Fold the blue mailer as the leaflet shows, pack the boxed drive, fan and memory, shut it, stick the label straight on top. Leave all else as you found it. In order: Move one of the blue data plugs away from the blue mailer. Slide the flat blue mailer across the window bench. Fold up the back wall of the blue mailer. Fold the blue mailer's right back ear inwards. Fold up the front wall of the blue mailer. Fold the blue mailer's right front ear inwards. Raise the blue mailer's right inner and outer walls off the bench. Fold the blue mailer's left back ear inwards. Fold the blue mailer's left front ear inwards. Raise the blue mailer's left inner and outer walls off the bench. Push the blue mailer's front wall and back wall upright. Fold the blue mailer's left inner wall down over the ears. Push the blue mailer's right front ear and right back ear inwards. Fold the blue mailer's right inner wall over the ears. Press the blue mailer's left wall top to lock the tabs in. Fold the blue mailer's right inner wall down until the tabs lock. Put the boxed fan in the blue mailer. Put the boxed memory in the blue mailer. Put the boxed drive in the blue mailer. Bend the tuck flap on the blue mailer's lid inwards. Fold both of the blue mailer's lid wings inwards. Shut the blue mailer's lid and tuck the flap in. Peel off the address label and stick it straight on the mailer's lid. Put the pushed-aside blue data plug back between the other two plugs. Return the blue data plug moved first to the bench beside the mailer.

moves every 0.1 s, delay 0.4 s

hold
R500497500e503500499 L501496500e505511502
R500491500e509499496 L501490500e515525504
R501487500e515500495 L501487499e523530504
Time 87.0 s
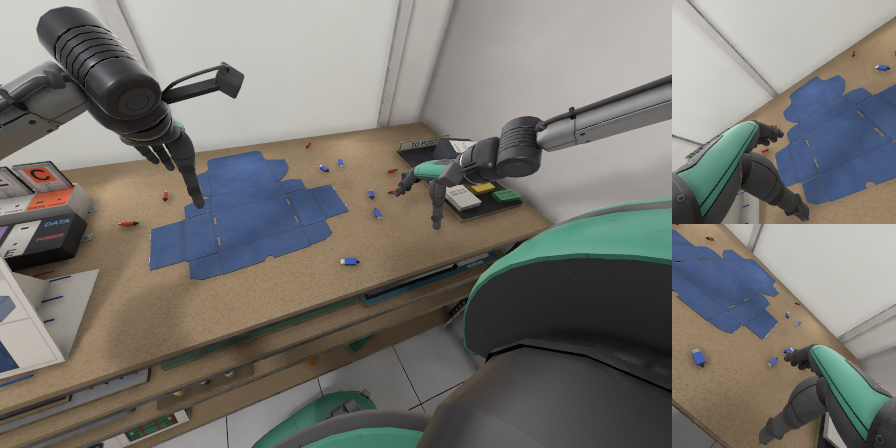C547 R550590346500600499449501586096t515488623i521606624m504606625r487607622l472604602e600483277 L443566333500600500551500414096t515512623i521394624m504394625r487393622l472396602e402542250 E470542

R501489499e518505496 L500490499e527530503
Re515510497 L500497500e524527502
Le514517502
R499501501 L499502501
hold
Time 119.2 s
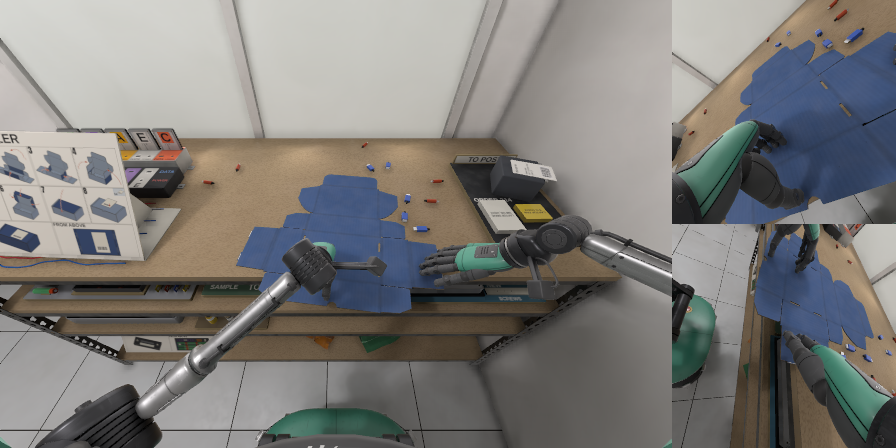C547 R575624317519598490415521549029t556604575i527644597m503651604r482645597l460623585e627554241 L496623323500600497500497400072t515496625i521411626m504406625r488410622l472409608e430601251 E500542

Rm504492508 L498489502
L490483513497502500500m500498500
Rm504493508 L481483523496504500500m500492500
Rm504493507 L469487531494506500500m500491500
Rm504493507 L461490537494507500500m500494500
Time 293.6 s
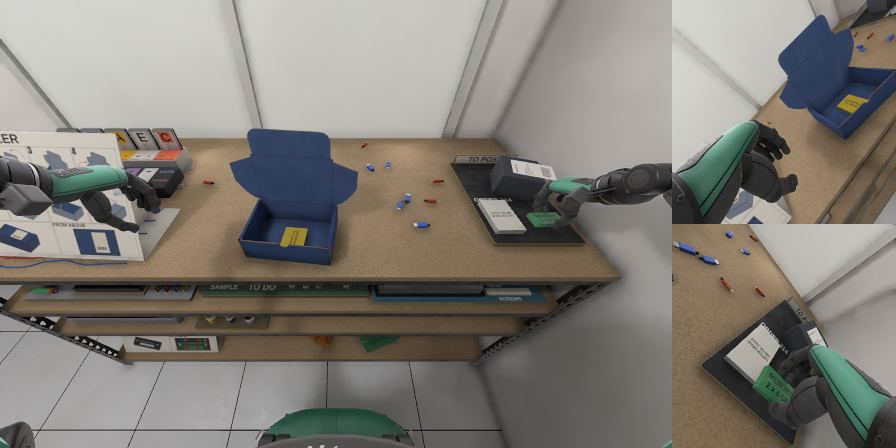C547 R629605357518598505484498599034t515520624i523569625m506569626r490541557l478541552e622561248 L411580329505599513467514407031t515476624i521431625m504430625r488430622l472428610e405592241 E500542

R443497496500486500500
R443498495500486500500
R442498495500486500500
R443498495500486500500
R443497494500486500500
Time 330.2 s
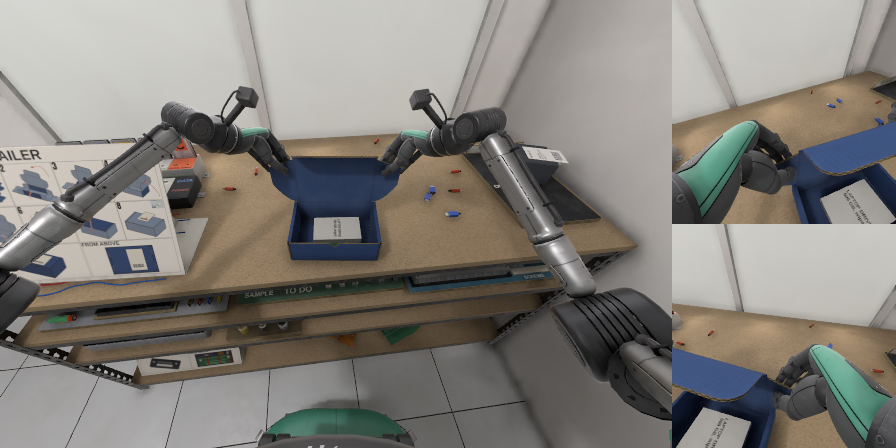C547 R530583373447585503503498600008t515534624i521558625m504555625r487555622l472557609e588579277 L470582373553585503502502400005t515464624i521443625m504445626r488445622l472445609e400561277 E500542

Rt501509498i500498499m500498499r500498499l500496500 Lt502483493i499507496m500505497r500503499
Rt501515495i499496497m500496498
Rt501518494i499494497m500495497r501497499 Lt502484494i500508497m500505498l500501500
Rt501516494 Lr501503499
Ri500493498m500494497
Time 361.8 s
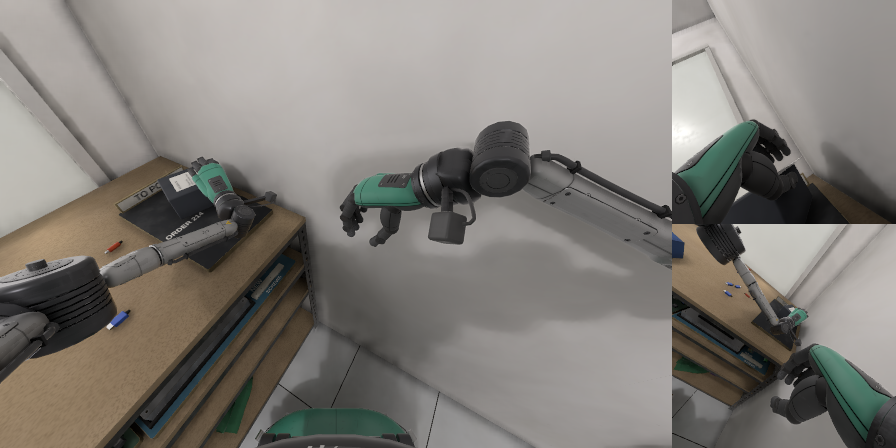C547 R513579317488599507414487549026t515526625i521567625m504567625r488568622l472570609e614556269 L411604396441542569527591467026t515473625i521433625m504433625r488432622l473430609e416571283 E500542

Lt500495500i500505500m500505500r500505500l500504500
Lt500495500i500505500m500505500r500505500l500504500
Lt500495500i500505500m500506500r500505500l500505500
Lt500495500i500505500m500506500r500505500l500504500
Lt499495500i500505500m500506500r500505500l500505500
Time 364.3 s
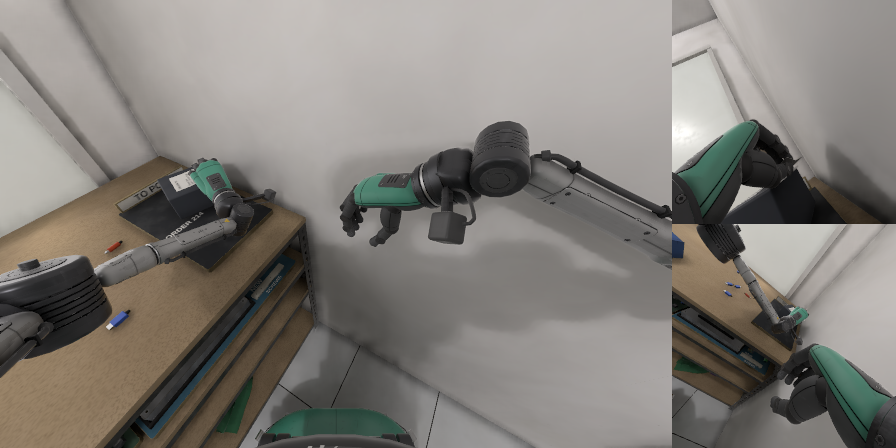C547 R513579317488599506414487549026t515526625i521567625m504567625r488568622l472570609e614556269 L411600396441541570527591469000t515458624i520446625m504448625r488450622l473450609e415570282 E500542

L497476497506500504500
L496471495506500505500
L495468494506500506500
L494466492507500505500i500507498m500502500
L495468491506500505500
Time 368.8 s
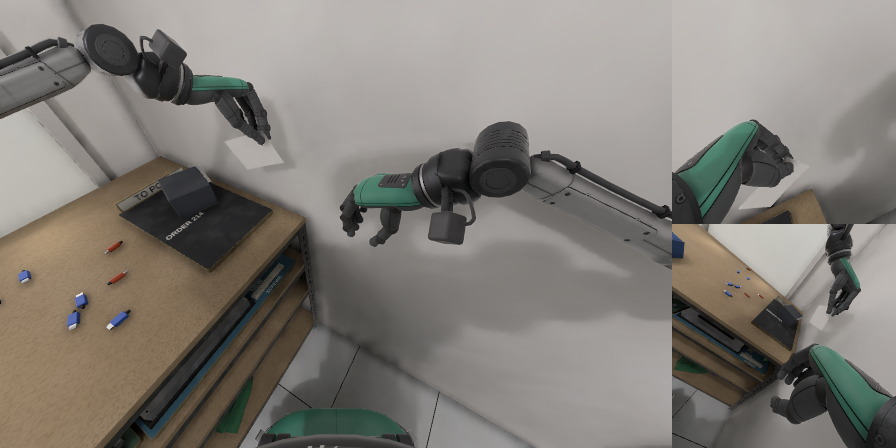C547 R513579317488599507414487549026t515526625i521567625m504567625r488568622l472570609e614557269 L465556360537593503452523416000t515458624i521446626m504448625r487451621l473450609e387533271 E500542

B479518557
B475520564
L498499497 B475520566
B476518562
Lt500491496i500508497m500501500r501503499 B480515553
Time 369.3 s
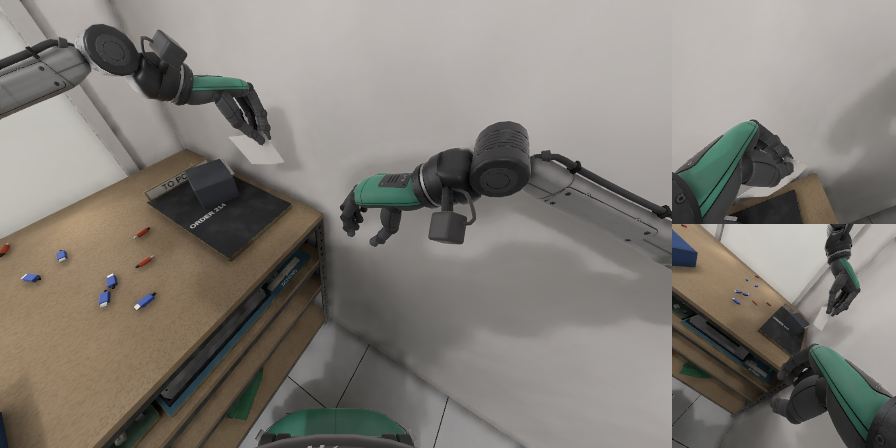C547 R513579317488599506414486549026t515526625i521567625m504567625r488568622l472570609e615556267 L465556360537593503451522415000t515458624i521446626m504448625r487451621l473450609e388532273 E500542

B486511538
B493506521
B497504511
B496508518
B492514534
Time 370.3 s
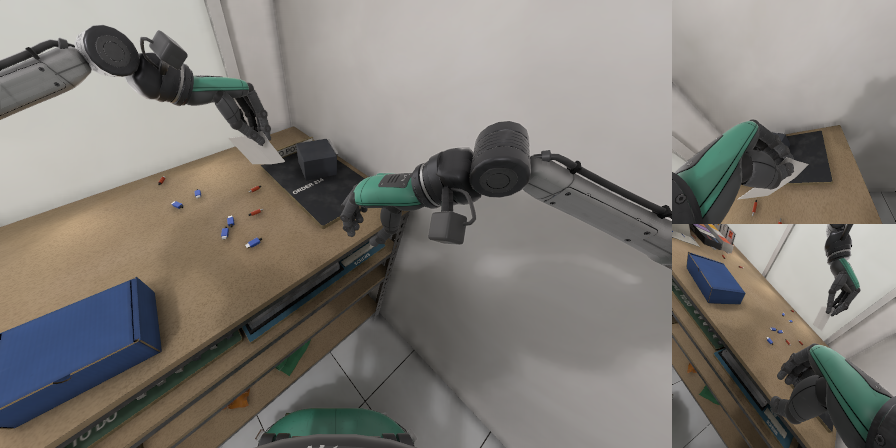C547 R513579317488599506414486549026t515526625i521567625m504567625r488568622l472570609e614556266 L465556360537593503451522415000t516459624i521447625m504448626r488452621l473450609e387532272 E500542

B488518546
B492512531
B497506515
B499505512
B498511524
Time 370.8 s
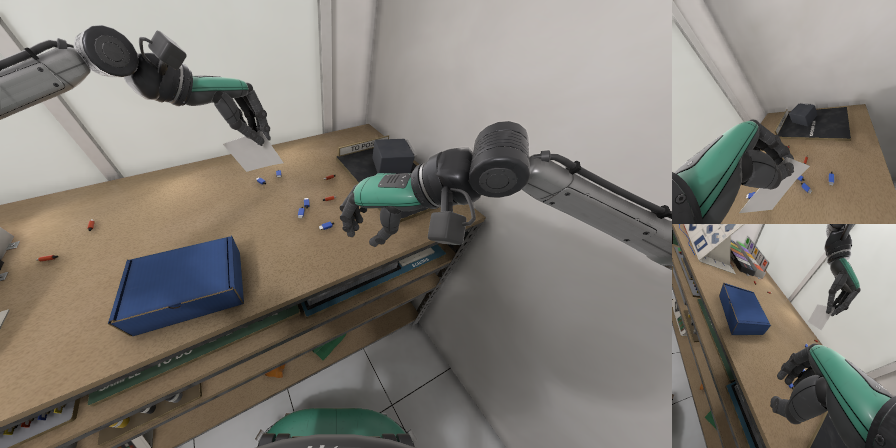C547 R513579317489599507414487549026t515526625i521567625m504567625r488568622l472570609e617557268 L465556360538593504452523415000t516459624i521447625m504448626r488452621l473450609e390533273 E500542

B496520542
B494527555
B493531564
B492531566
B493529563
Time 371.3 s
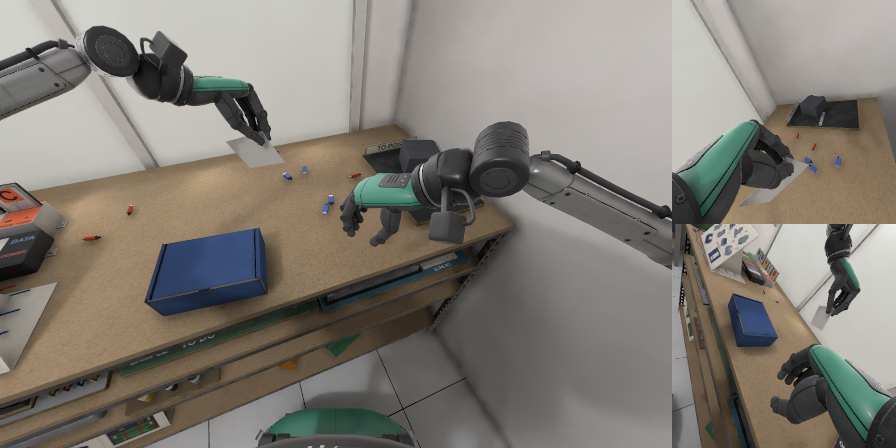C547 R513579317487599506414486549026t515526625i521567625m504567625r488568622l472570609e614556267 L465556360537593503451522415000t516459624i521447625m504448626r488452621l473450609e386533272 E500542

B494524553
B496518539
B498510522
hold
hold
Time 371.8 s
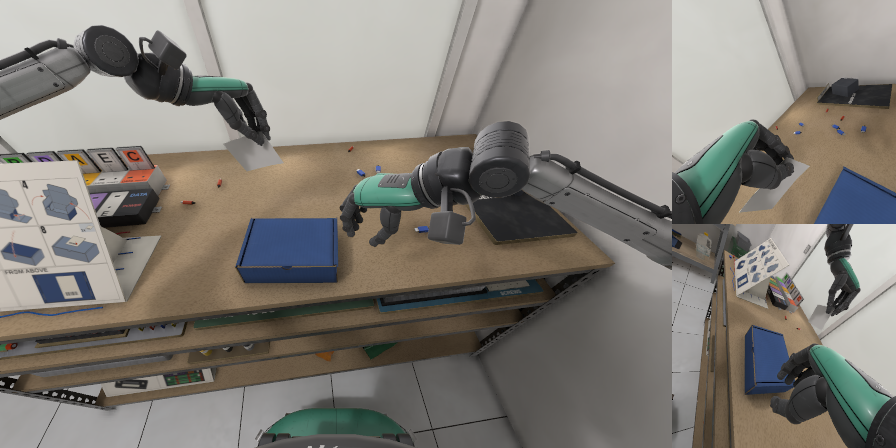C547 R513579317488599506414487549026t515526625i521567625m504567625r488568622l472570609e617557267 L465556360538593504452523415000t516459624i521447625m504448626r488452621l473450609e390533273 E500542

hold
hold
hold
hold
hold
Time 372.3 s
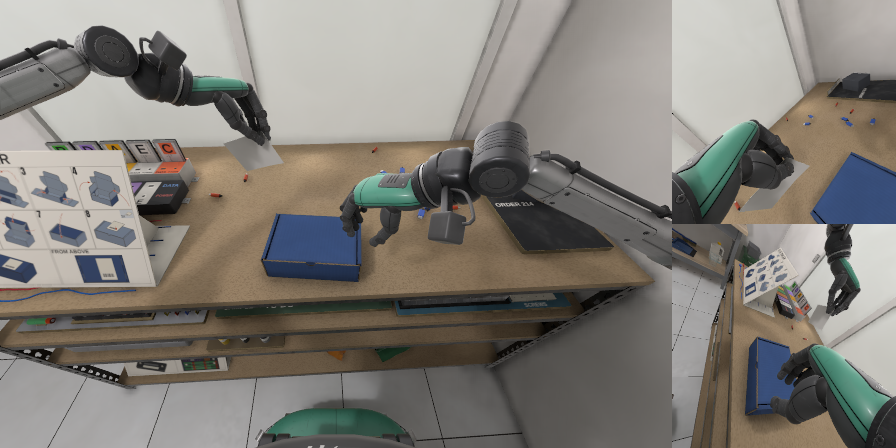C547 R513579317488599507414487549026t515526625i521567625m504567625r488568622l472570609e614557269 L465556360537593503452523415000t516459624i521447625m504448626r488452621l473450609e386533270 E500542

hold
hold
hold
R502502504499501499500t500495500i500505500m500505500r500505500l500505500 L502504496502503496500
R504506509499503497500t500489500i500511500m500510500r500510500l500510500 L506508492505506492500
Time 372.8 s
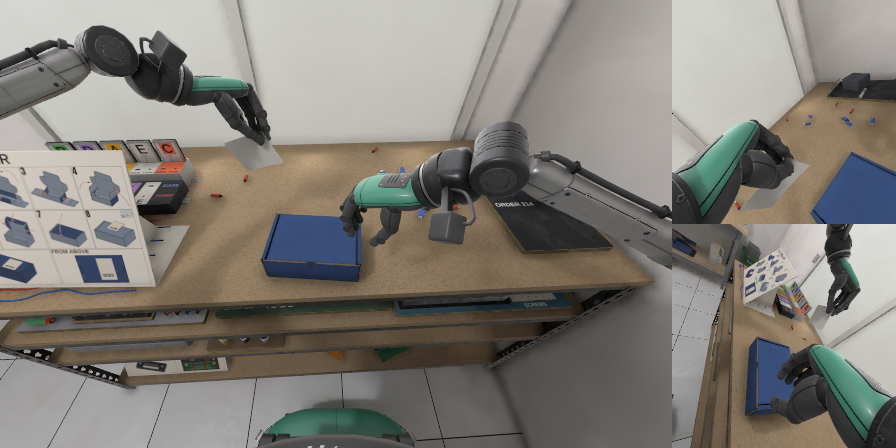C547 R513579317488599507414487549026t515526625i521567625m504567625r488568622l472570609e614557269 L465556360537593504452523415000t516459624i521447625m504448626r488452621l473450609e387533270 E500542

R506508512498504497500t500489500i500511500m500511500r500511500 L509512489506508489500
R507508513498504497500l500507500 L510512487507509488500
R509510515497504496500 L510513487507510487500
R509510516497504495500 L511514488507510487500
R508510516497505495500 L510514489507510487500
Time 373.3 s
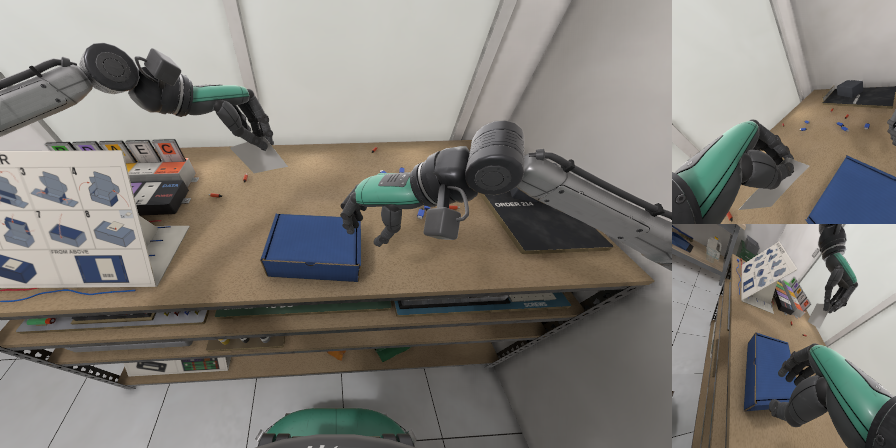C547 R515581320491599506415489551040t515519625i521575625m504575626r488575622l472577609e614557270 L467558358544590505449530420000t516459624i521447625m504448626r488452621l473450609e386535269 E500542

R508510516497505496500 L510514488507510487500
R508511516497505496500 L510514488507510487500
R508510516498505496500 L511514488507510487500
R508509515498504496500 L512514488507510487500e511535497
R507508513498503497500 L512514488507510487500e515538497
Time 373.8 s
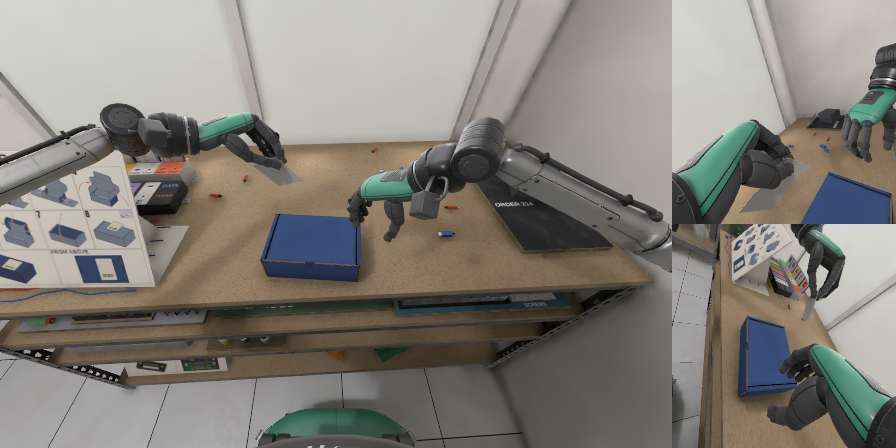C547 R519586328499600500419499558049t515515625i521579625m504580626r488580622l472582609e611557272 L473565352565576506445552435000t516459624i521447625m504448626r488452621l473450609e384545264 E500542

R506507511498503497500 L511515488507510487500e518539497
R504505508498503498500 L511514489507509487500e522538497
R502503504 L511515489507509487500e525537498
L511514489507510488500e528534499
L511513489506509489500e528531500
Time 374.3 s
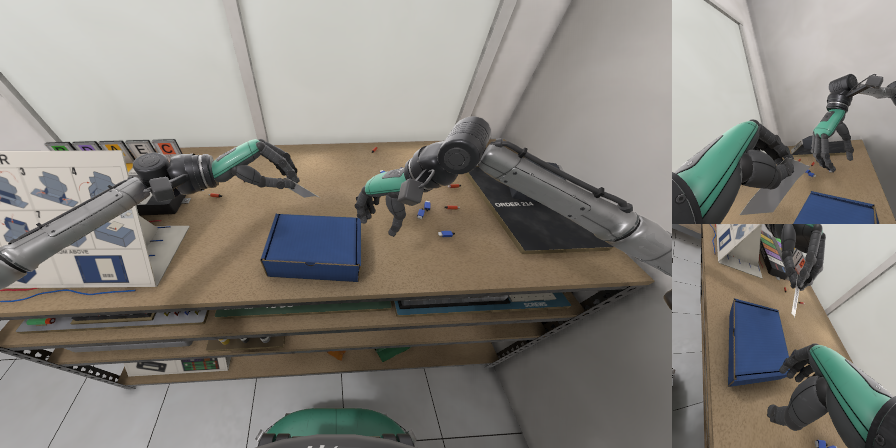C547 R523591335505600496423507564050t515515625i521579625m504580626r488580622l472582609e608558275 L480572345581558502449572453000t516459624i521447625m504448626r488452621l473450609e388562262 E500542

L509510491505507490500e525524500
L505507495503504494500e516514500
R500499500 L502502498501502498500
hold
hold
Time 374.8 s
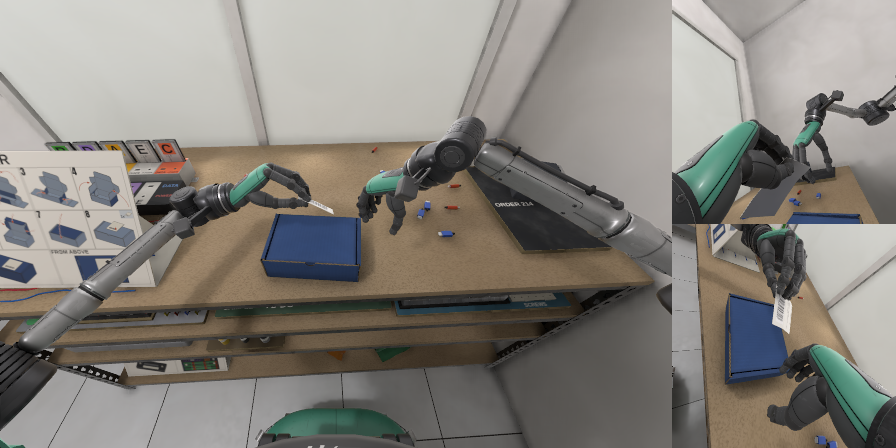C547 R524592337506600494425509565050t515515625i521579625m504580626r488580622l472582609e607558277 L486579339592539493461587470000t516459624i521447625m504448626r488452621l473450609e402581261 E500542

R498501501500499499500 L503509501e507506500
R495502502500498499500 L505518502e515511499
R493502503500497499500 L505522501t500490497i499508497m500499500r500503498e517514498
R492502503500497499500 L502520499e514512496
R491503503500496499500 L498517494m500503498r500502499e507509493
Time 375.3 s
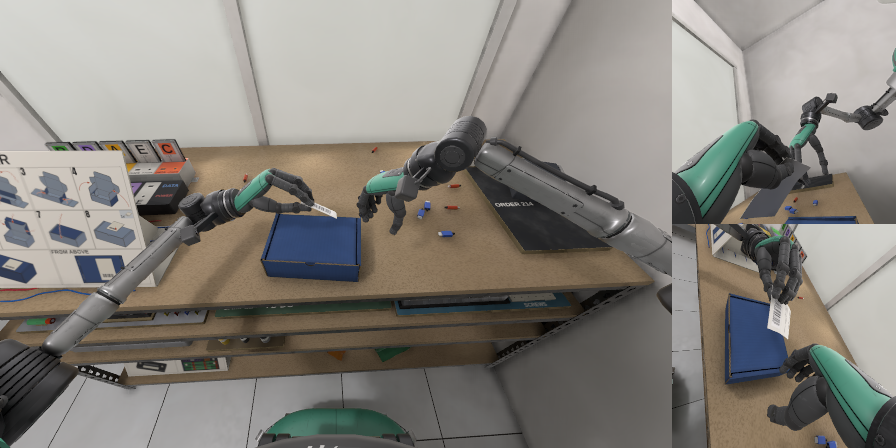C547 R524592337506600494425509565050t515515625i521579625m504580626r488580622l472582609e607558277 L487580339593536492463589473000t516459624i521447625m504448626r488452621l473450609e406584261 E500542

R491502503501496499500 L494514490
R491502503501496499500 L492513489
R491503503500497499500 L493514491
R491503503500497499500 L495514493
R493503504500497499500 L496514494
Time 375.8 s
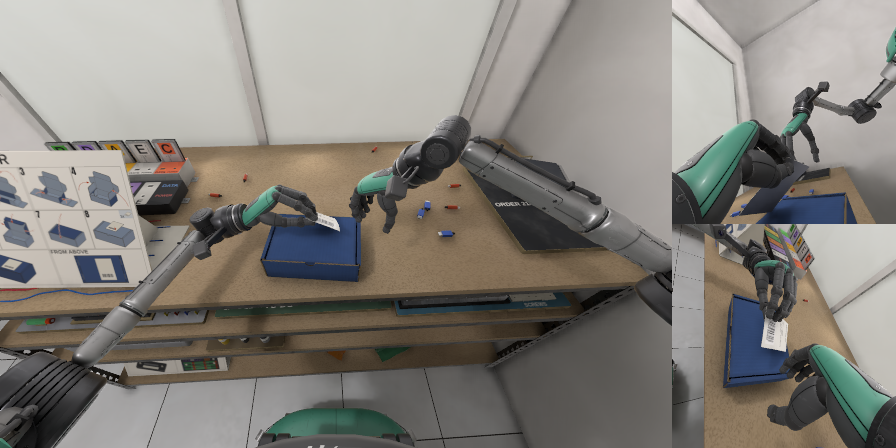C547 R520594339509599495421510561050t515515625i521579625m504580626r488580622l472582609e603559279 L488590337593536491463589473000t516459624i521447625m504448625r487452621l473450609e412590259 E500542

R494502503501497499500 L497513495
R495501502501497499500 L498511497
R496500501 L499507498
hold
R500500500
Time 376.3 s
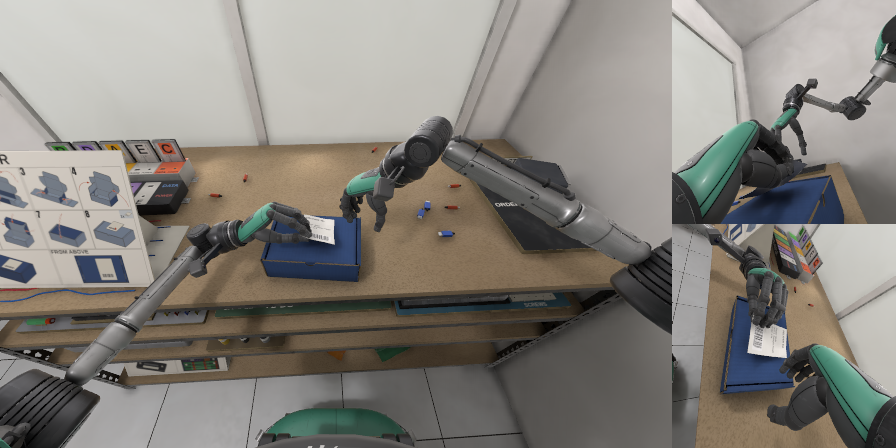C547 R516595341511599495418512556050t515515625i521579625m504580626r488580622l472582609e599560283 L484598333593536492463589473000t516459624i521447625m504449625r487452621l473450609e412592254 E500542

hold
hold
R491503503500497499500 L499501500500502500500
R481506507500494499500 L498502501500503500500
R473507510500492499500 L497502502500504500500
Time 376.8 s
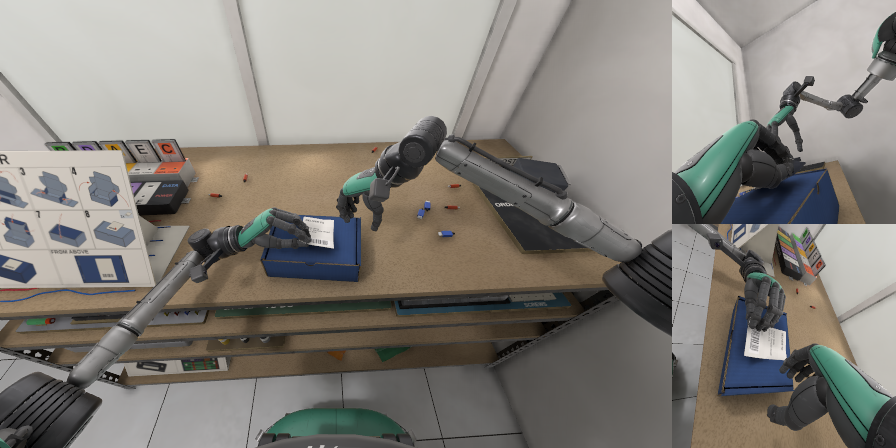C547 R515596341512599497417512554050t515515625i521579625m504580626r488580622l472582609e598560284 L484601333593536491463589473000t516459624i521447625m504449625r487452621l473450609e412593254 E500542

R472508510500491499500 L497502502500504500500
R474508508501491499500
R480506507501493499500
R488502504
R496500501
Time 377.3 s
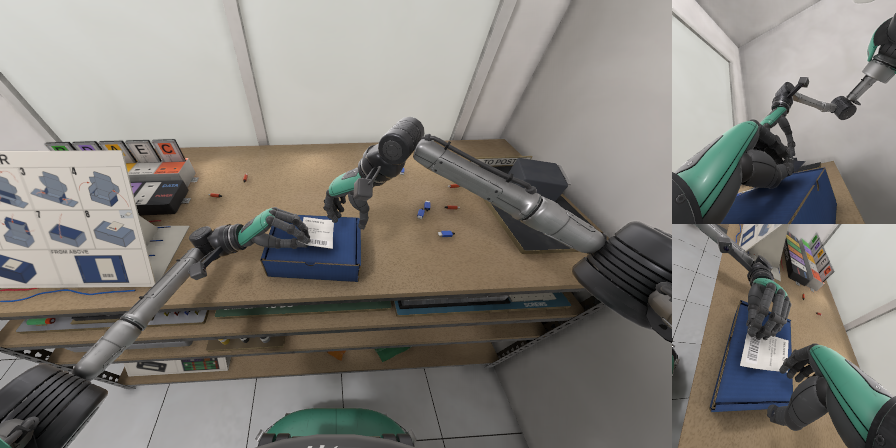C547 R507598344514599497412513547050t515515625i521579625m504580626r488580622l472582609e591561288 L483601333593536487462589474000t516459624i521447625m504449625r487452621l473450609e413592256 E500542

hold
hold
R496505500 L499500500500501500500
R492510501 L498501501500502500500
R493513501 L499501501
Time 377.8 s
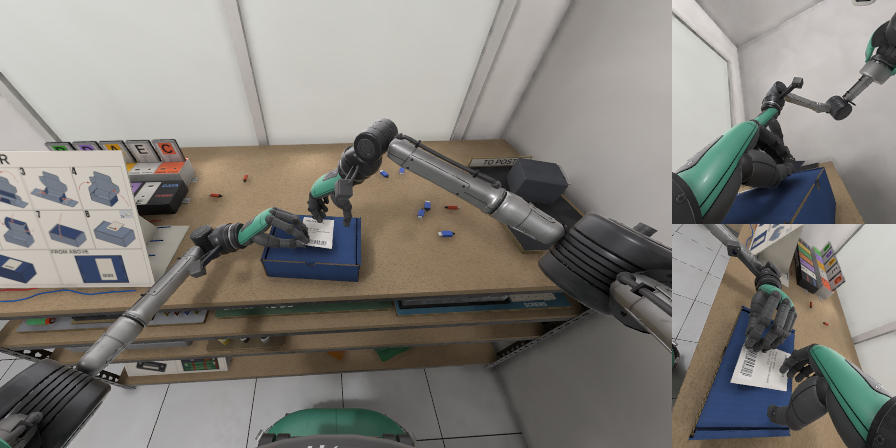C547 R500600347515599499409514539050t515515625i521579625m504580626r488580622l472582609e582561292 L483602333592536486462589475000t516459624i521447625m504449625r487452621l473450609e414592257 E500542

R498511501
R500509499 L501500500
R501506499 L501500501
R501506499
hold
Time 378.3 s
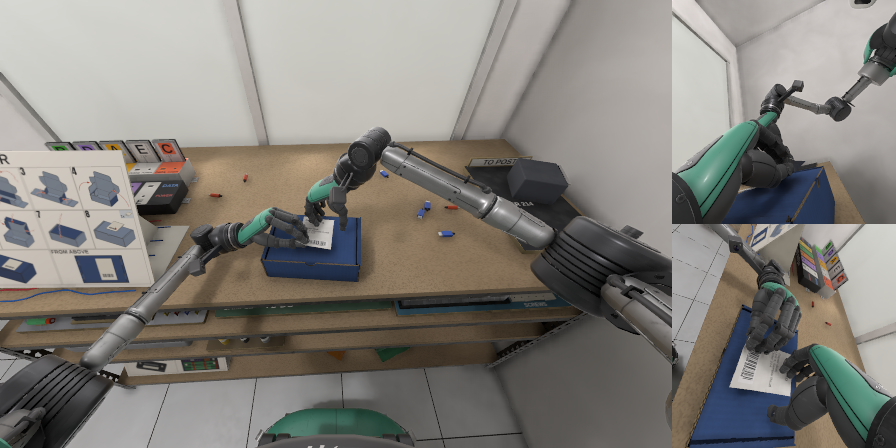C547 R497604347515599499409514540050t515515625i521579625m504580626r488580622l472582609e580563292 L483602333592536484461589476000t516459624i521447625m504449625r487452621l473450609e414591258 E500542

hold
Ri500502501
hold
Ri500503501
Lt499495498i500504498m500501499r500501500
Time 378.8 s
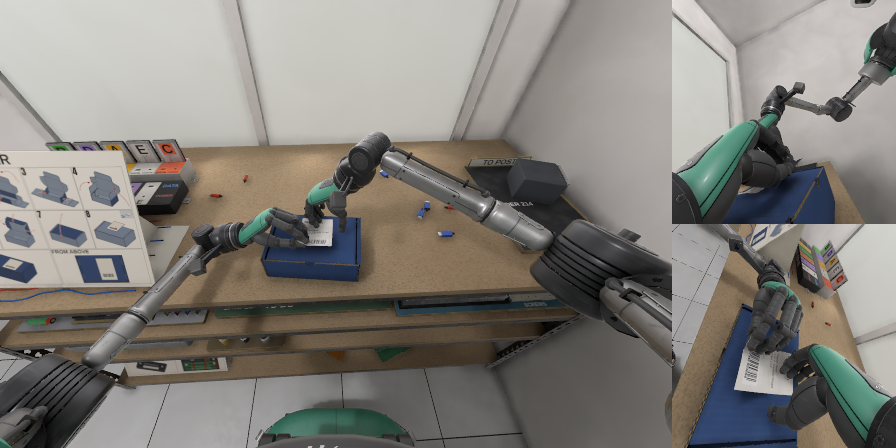C547 R497605348514599500409513540049t515515625i521578625m504579625r488580622l472582609e580564292 L483602334592536484461589476000t516459624i521447625m504449625r487452621l473450609e414592259 E500542

Ri501504501 L500499500t501500500i500500501m500501500r500501500
Ri501504500 L500498500t500501500i500499500m500499500r500499500l500499500
L500497500t500501500i500498500m500498500r500498500l500498500
Ri501505500 L500498498t500502500i500497499m500497500r500497500l500497500
L499498494t501503500i500497500m500496500r500497500l500496500
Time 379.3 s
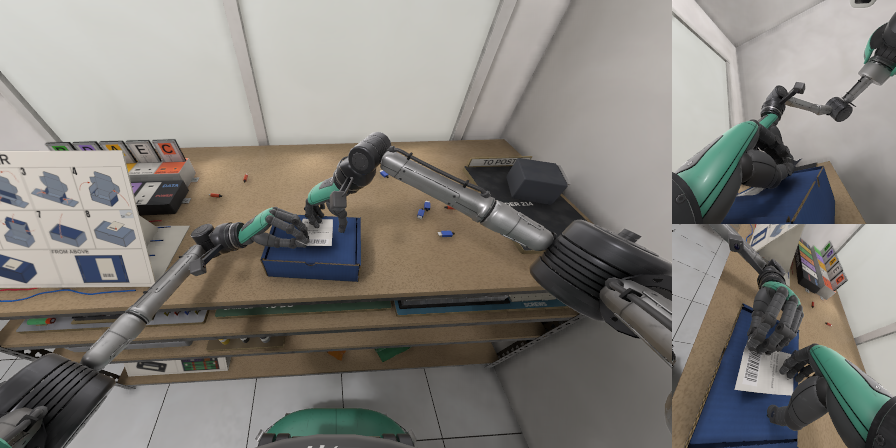C547 R497605348514599500409513540049t515514625i521578626m504579625r488580622l472582609e580564292 L483602334592536484461589476000t516459624i521446625m504449624r487452621l473450609e414592259 E500542

L498498491t501509499i500492500m500491500r500487501l500491500
L498498487t503511499i500491500m500489501r500488500l500489500
Ri499505501 L495497484t505510499e487499486
L492495482t507506499r500494500l500492500e486499483
L488491479t509502500e489502477
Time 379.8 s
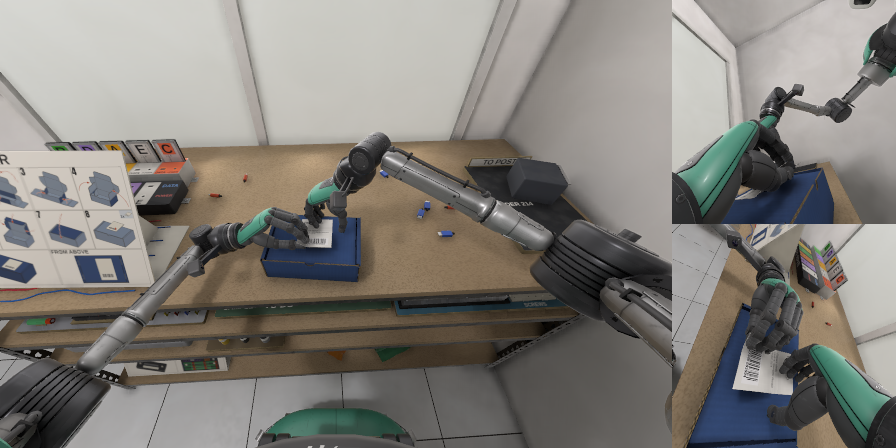C547 R497605347513599500409513540049t515514625i522578625m504579625r488580622l472582609e580564291 L483601332592536485461589476006t512465625i521443625m504445625r487449621l473446609e413592257 E500542

Ri497503500 L485486476t510499500e487501473
L481477474t511497500
Ri498501500 L480469475t506496500e481493472
L484473482t502496500e490497478
L492486492t500497501e498500489
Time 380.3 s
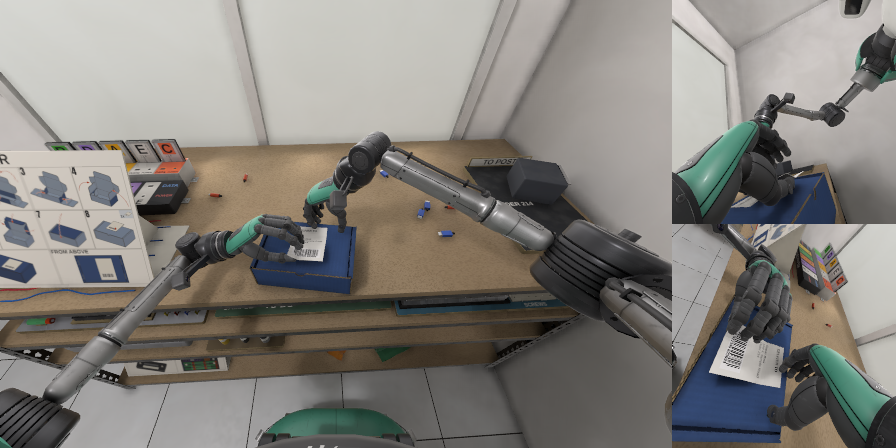C547 R497605347513599500409512539051t515514625i522581626m504580625r488580622l472582609e580564291 L479598323592536485461589476028t512478624i521435625m504435626r487435621l473433609e409592249 E500542

Ri499500500 Lt498498501
Lt497498501
Ri499499500 Lt496498500
Lt497499500
Lt497500500
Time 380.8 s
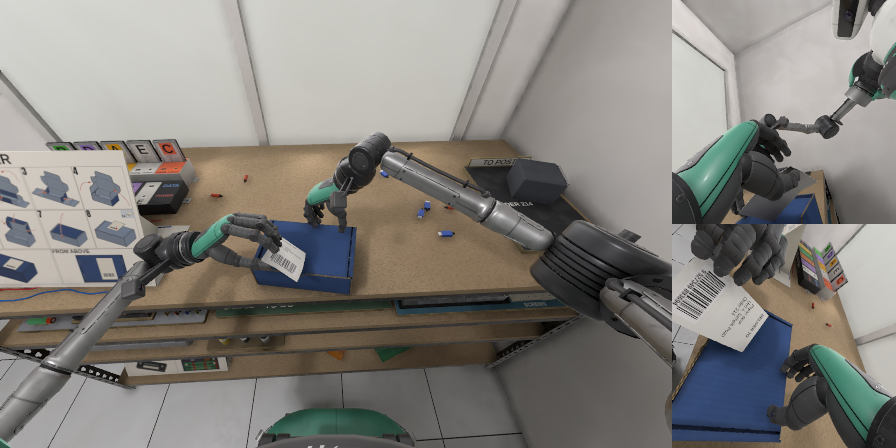C547 R497605347513599500409512539051t515514625i521581625m504580625r488580622l472582609e581564292 L472587314592536485461589476023t520472624i521435625m504435626r487434621l473432609e402591238 E500542

Ri500499501
Ri500498501
L501501502
Ri499498500
Lt500501500
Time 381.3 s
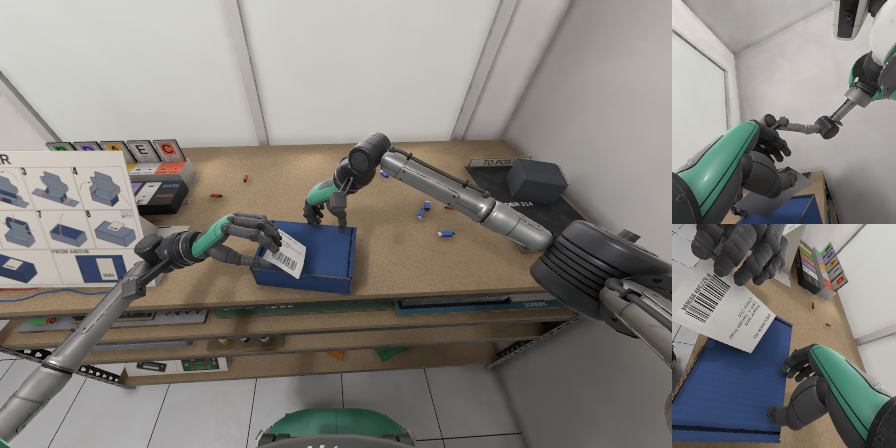C547 R497605347513599500409512539051t515514625i521581625m504580625r488580622l472582609e581564292 L472587314592536485461589476021t515471625i521435625m504435626r487434621l473432609e402591238 E500542

hold
Ri499498500
Ri499497500 Lt500500499
hold
R503499501 L500498501
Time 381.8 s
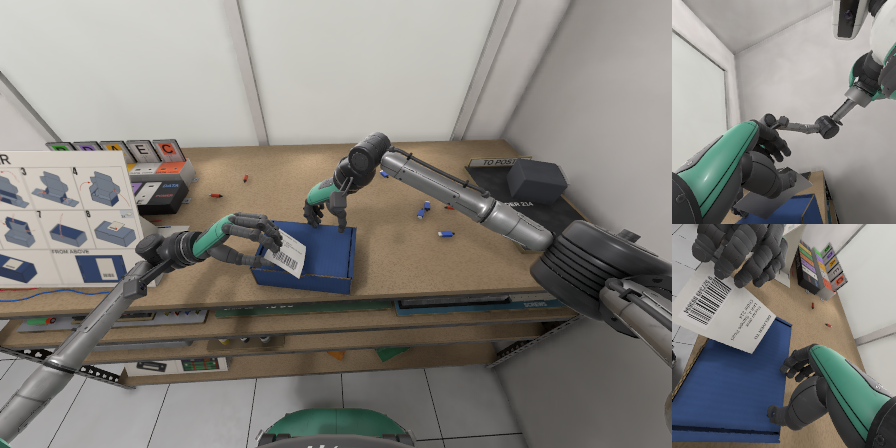C547 R497605347513599500409512539050t515514625i521580626m504580625r488580622l472582609e581564292 L472588314592536485461589476022t515471625i521435625m504435626r487434621l473432609e402591238 E500542

R504492500 L501495502
R506485497500502499500e507491501 L502493502
R510481491500504500500i501501500 L502494502
R519482482500508501500 L505496505t500500501
R529485474499512501500 L510497510
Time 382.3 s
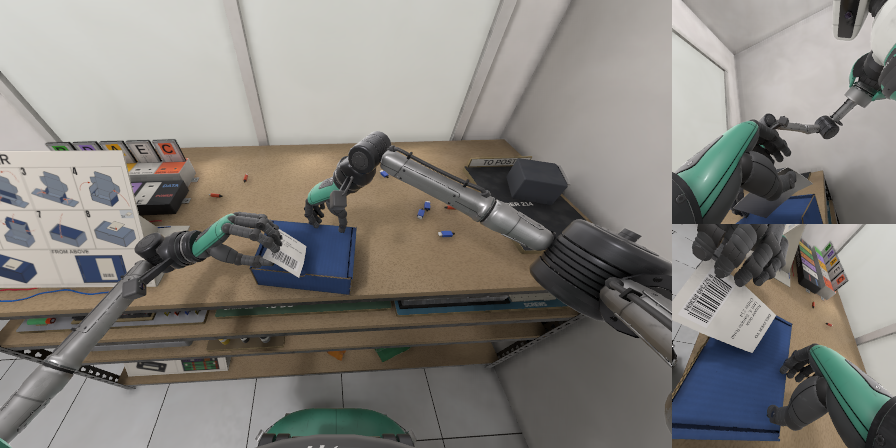C547 R497605347514599499409513539049t515514625i520578626m504580625r488580622l472582609e580564292 L472587314592536484461589476022t515472624i521435625m504435626r487434621l473432609e402591238 E500542

R532489475499512501500 L517498516500501500500
R529493480499510501500 L522499520
R519497487499507500500 L522500521t501500500
R509499494 L518500519500500500500
R503499498 L513505515
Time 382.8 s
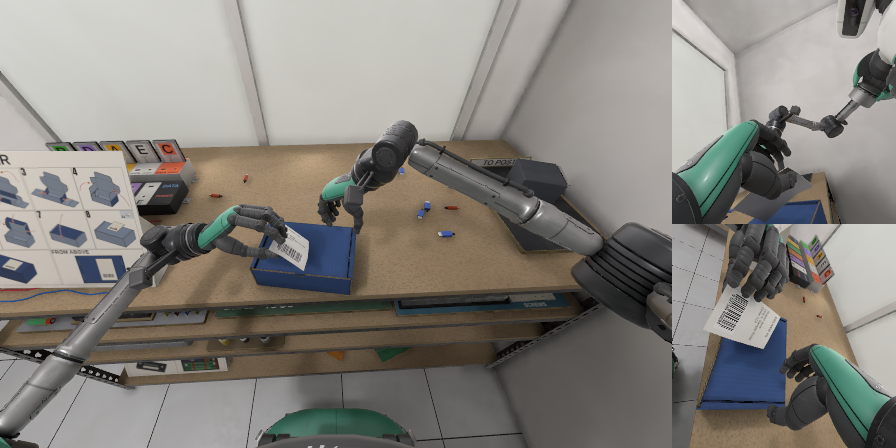C547 R507596339513599497415512551050t515514625i521579626m504580625r488580622l472582609e591561288 L475585318592536484461589476022t515472625i521435625m504435626r487434621l473432609e404591241 E500542

R501499500500500500500 L508510511
R500500500 L502514504
L496514498
L493514496
L492513496e496500497
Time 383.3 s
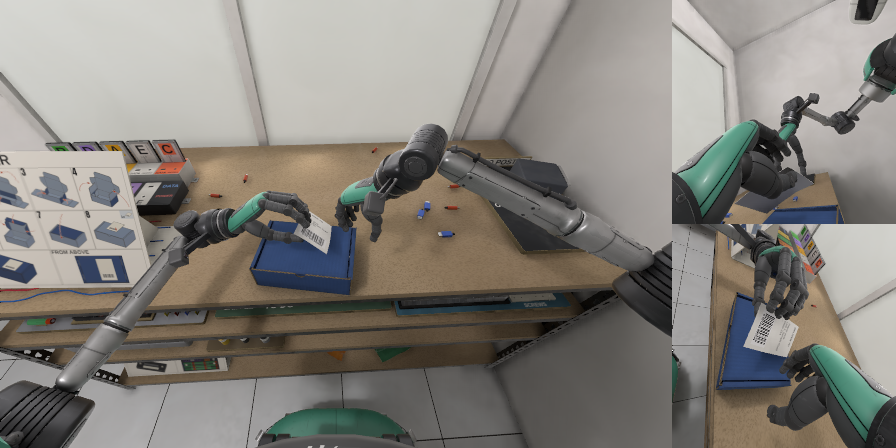C547 R514595334512599496420512558050t515514625i521579626m504580625r488580622l472582609e600561282 L485586327592536483461589476022t515472625i521435625m504435626r487434621l473432609e411593252 E500542

L493513496
L494513496t499500500
L495512497
L496511498
L497510498t500500499
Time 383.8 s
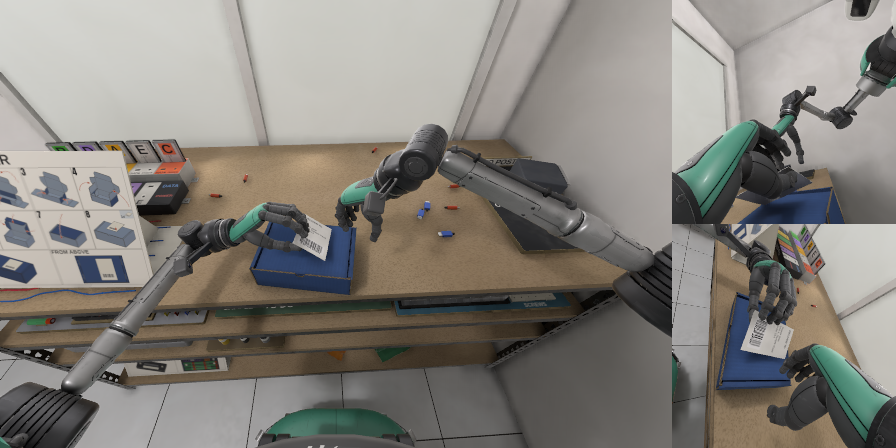C547 R514595334512599496420512558050t515514625i521579626m504580625r488580622l472582609e600561282 L482593327592536483461589476022t515472625i521435625m504435626r487434621l473432609e412594252 E500542

L498508499
L499505499
hold
L500500500
Lt500500501
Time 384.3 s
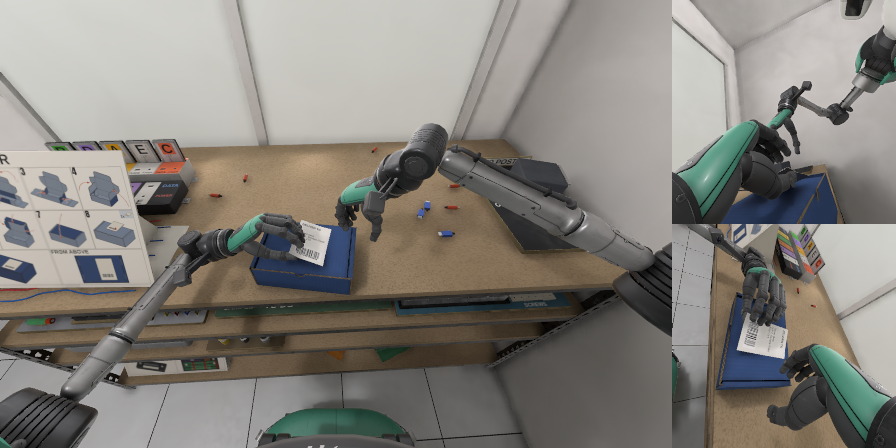C547 R514595334512599496420512558050t515514625i521579626m504580625r488580622l472582609e600561282 L480599325592536483461589476022t515472624i521435625m504435626r487434621l473432609e412594250 E500542

hold
hold
hold
L500499499
hold
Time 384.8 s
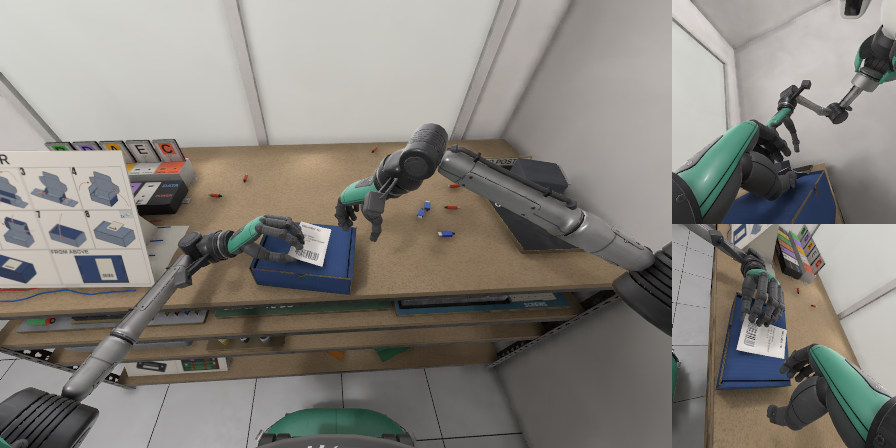C547 R514595334512599496420512558050t515514625i521579626m504580625r488580622l472582609e600561282 L480600325592536483461589476022t515472624i521435625m504435626r487434621l473432609e413594250 E500542

Lt501500500
hold
hold
R499502497502497502500t500498500i500502500m500502500r500501500l500502500 L501500499502501503500
R497505494504493505500t500493500i500508500m500507500r500507500l500507500 L502499498505502506500
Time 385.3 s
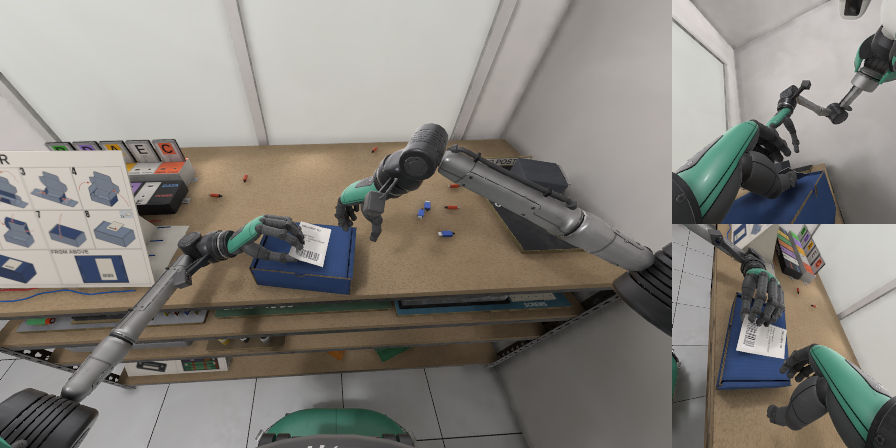C547 R514595334512599496420512558050t515514625i521579626m504580625r488580622l472582609e600561282 L480600325592536483461589476022t515472625i521435625m504435626r487434621l473432609e413594250 E500542

R496507493505490507500t500487500i500513500m500512500r500512500l500510499 L503498498507503508500
R496508492505489508500t500484500i500516500m500516500r500516500l501511497 L504498498508504508500
R495508492506488510500t500487500i500512500m500513500r500513499l500510496 L504499497510504507500
R495509493505488510500 L503500497510504506500t499500500
R494509493505488510500 L502499497509503505500
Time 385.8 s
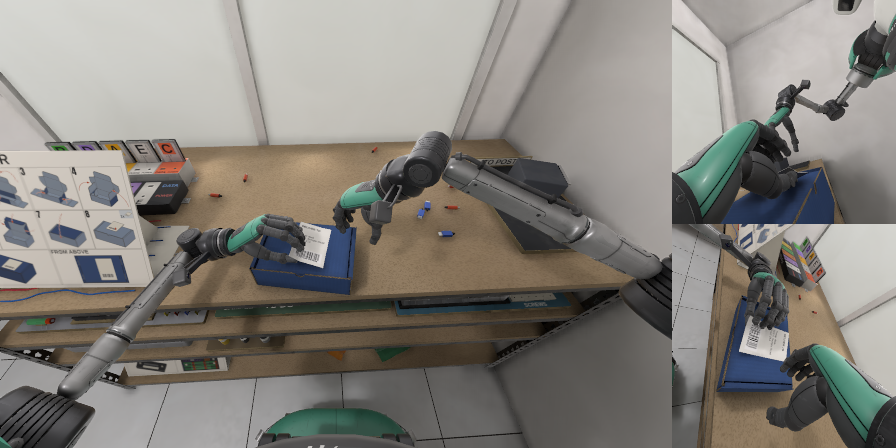C547 R513596333507600500415506553059t515510625i521584626m504584626r488585622l472588609e601562280 L480600325589542483456588481022t515472625i521435625m504435626r487434621l473432609e412594250 E500542

R494508494504489509500 L502499498508503504500t499500499
R495507494503491507500
R496506496502493506500
R498503498501496504500 L500500500
hold
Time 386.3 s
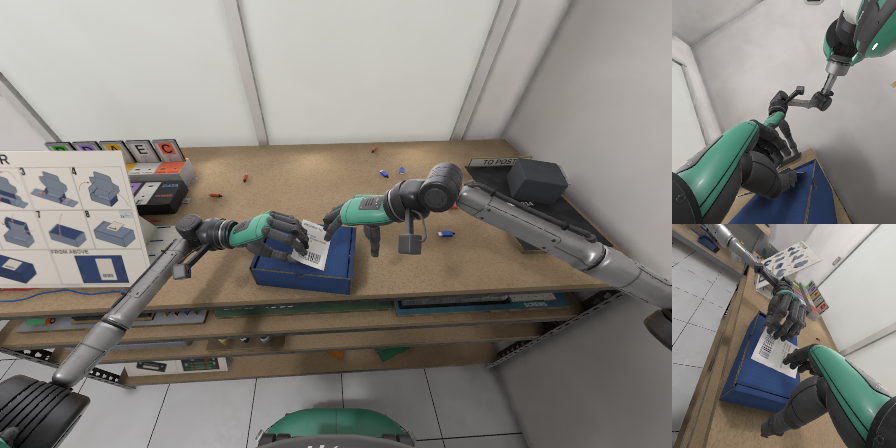C547 R509601329489599509406486533090t515494625i521599626m504599626r487600621l472600605e606565273 L482601324583555486445583498022t515472625i521435625m504435626r487434621l473432609e410591253 E500542

Lt500501501
hold
Lt501500501
hold
R499501500 L500500500500499500500
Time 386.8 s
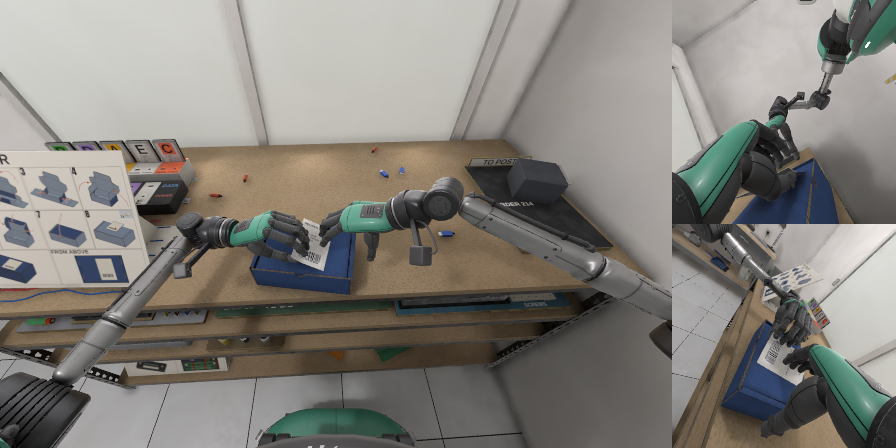C547 R507603328481598510405479524090t515494625i521599626m504599626r487600621l472600605e607567270 L482601323582556486444583501022t515472624i521435625m504435626r487434621l473432609e410591254 E500542

R497504500e499499502 L499499499500497500500
R496507499 L498499499500496500500
R496507499 L498499500500496500500t500500499e493498494
R497507499 L499499500500497500500e494498496
L499500500500498500500e497499497
